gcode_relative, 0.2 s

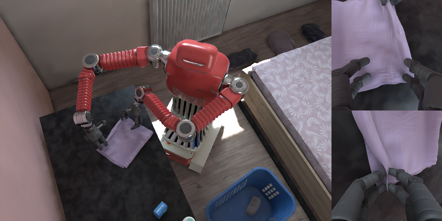R 587 -325 769, 13 39 -91, 29 86 41, 0, tips 19 -5 148, 18 10 149, -18 8 148, -18 -7 148. L 391 -258 767, 51 -18 -84, -32 -95 1, 68, tips 19 42 147, 18 -42 147, -18 -42 147, -18 42 147. Camera 992 244 2355, -43 -19 -88, -43 90 2

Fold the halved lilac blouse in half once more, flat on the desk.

T1 G91 G1 X0.5 Y3.6 Z0.7 A0.0 B0.1 C1.7 S0.0
T2 G91 G1 X-0.6 Y-0.9 Z-1.9 A0.0 B0.0 C0.0 S68.6
